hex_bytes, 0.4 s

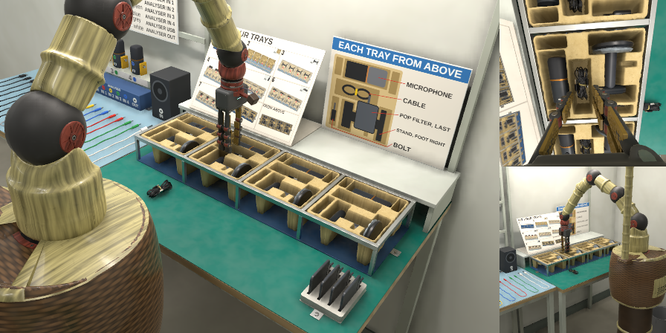R -27 716 1302, 1 100 1, -62 1 -78, 42. Base. Camera 825, 2 52 85, 100 -4 0

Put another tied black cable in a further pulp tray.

7F88116D37F882A747A39800800800
